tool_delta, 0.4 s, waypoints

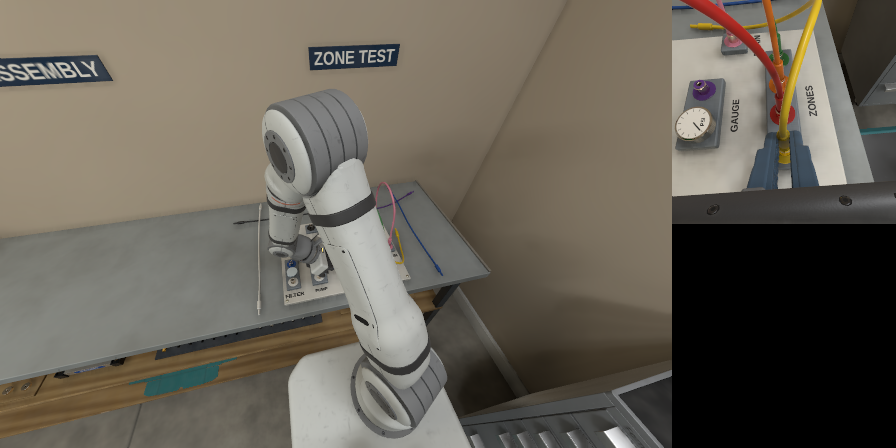R 19 607 405, 70 70 14, 21 -2 -98, 10. Base. Head -13 46. Camera 675, 0 72 70, 100 0 0

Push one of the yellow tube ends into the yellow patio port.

R488499516501497499490 B500500500
